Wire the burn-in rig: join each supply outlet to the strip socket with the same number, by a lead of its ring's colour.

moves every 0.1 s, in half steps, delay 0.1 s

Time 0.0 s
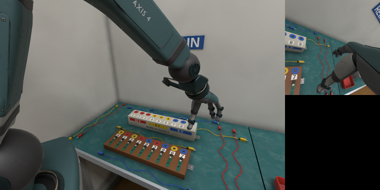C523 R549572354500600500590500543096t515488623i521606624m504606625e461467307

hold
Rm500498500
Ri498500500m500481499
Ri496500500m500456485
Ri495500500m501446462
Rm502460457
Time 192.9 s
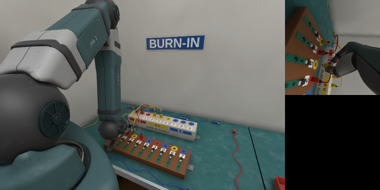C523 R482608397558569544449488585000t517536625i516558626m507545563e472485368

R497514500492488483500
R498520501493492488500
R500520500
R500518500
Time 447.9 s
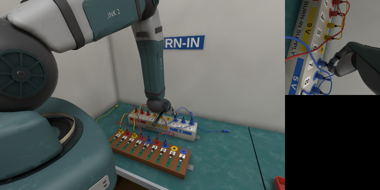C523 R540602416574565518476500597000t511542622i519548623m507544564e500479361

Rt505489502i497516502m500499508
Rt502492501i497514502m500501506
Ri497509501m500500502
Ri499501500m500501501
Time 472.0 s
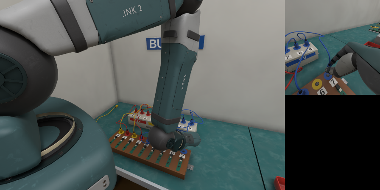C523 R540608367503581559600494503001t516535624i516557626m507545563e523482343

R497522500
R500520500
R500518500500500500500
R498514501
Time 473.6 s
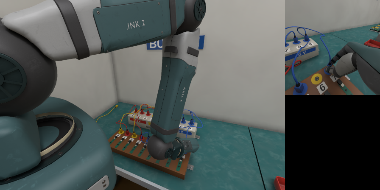C523 R539614367504580559600492504000t517537624i516557626m507545563e524490344

hold
hold
R499510498
R496514498t501531485i506468483
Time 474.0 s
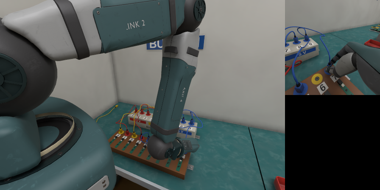C523 R539614368504580559600492504000t517537624i516557626m507545563e524490344

R496516498t501533483i507466481
R497516500
R497518500
R497520500t502532484i507465480
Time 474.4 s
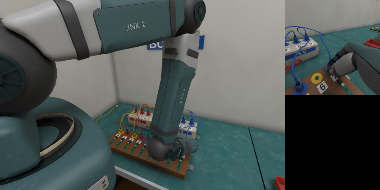C523 R539615367505580560600491504000t517538623i516557626m507545563e524491344

hold
hold
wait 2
R497504500
R497498500t501525489i505472487
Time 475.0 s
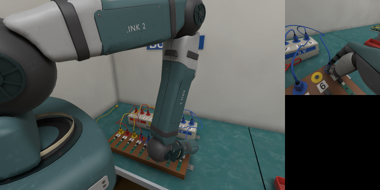C523 R539616367504580560600491504000t517538623i516557626m507545563e524492345

R497498500t501509497i502490497
Rt501499500i500501500
Rt501497500i500503500
Rt500495500i499504499
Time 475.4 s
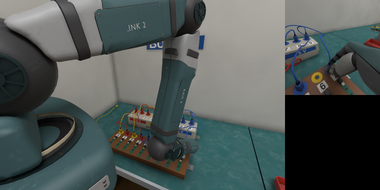C523 R539616367504581559600492504002t517536624i516560626m507545563e524491345

Rt499490500i499508499m500498504
Rt498493501i499508499m500499504
Ri499504500m499499507
R500496497m499500504
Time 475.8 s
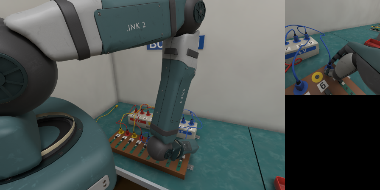C523 R539616367504581559600492504013t516528624i515568625m507544566e524491345

R500476490i500498500
R498454481500504500500m500500502
R497438477500504500500
R497430477500504500500t499499500i500499500m500500502
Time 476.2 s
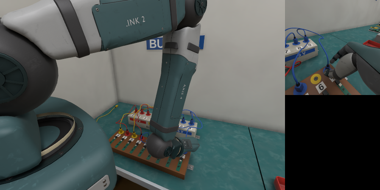C523 R539609365505581559600492503013t516527625i515567625m506543570e524483342

R499432483500504500500i501500500m500500502
R501436492i500501500m500500502
R502430499497498500500i499500500m500500502
R498416501494496499500i499500500m500500502
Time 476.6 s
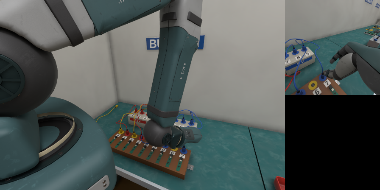C523 R539595362506581558600492501014t515526625i515568626m506543572e519467337

R497410502490494503500
R495412504485490507500
R485428509480488513500
R471448515476484518500
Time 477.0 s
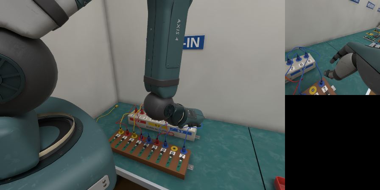C523 R538577362501586551600495507014t515526625i515568626m506543574e504444327

R462472517479484516500
R457488516484484512500
R448496518484480512500
R439500522481476512500
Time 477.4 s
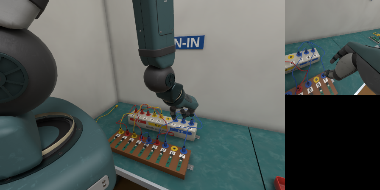C523 R529571364486591538598508518014t515526625i515568626m506543574e493436323

R430504527480472513500
R425510530480470513500
R421512538483466508500
R420514544490462503500
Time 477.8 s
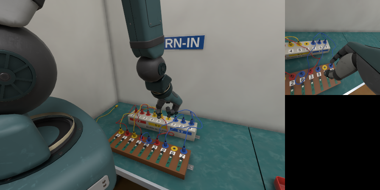C523 R514573369472594520591520536014t515526625i515568626m506543574e486434327

R418516548492462499500
R416516548494462499500
R412514543496462498500
R410514537496462498500
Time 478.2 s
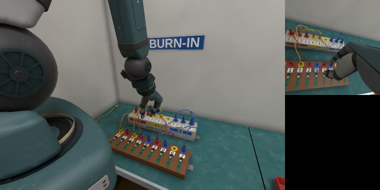C523 R497576377469595506578522558014t515526625i515568626m506543574e480436334

R407514534496460498500
R406514529495460496500
R405516521496462498500
R403514512496462498500
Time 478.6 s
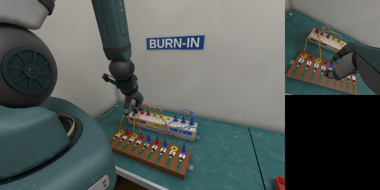C523 R479579383472596493559523578014t515526625i515568626m506543574e472438340

R402514508498462497500
R403514509498462497500
R405516515502462496500
R408516521506462495500
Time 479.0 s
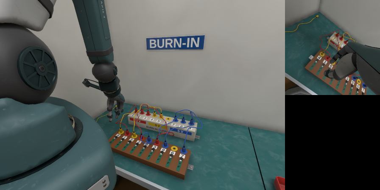C523 R460582385478596483536524590014t515526625i515568626m506543574e462440345

R409516523510464497500
R407514524515466496500
R412512520520468497500
R418512518524470499500
